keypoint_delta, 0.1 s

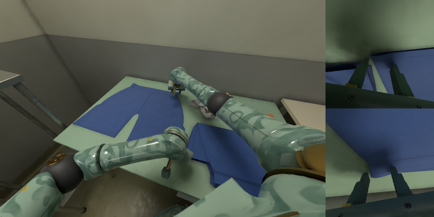R 98 483 654, 6 89 45, -99 1 11, 43. L 75 485 203, 22 94 26, -75 -1 66, 44. Base. Head -25 45. Camera 1308, 0 71 71, 100 0 0

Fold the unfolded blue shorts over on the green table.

R498506500 L499506499 B500500500
